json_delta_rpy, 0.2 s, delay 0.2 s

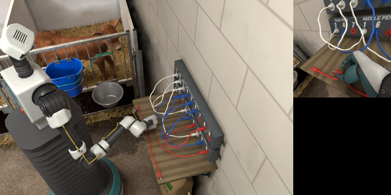R 468 -259 22, 22 64 -73, 95 -32 0, 11, tips 15 28 125, 15 65 126, 6 44 74, -10 40 66, -22 39 60. Base. Camera -142 -1088 1350, 40 54 -74, 76 -64 -5

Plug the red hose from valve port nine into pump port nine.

{"arm": {"position": {"x": -3.1, "y": 1.4, "z": -5.7}, "grip": 0.11}}
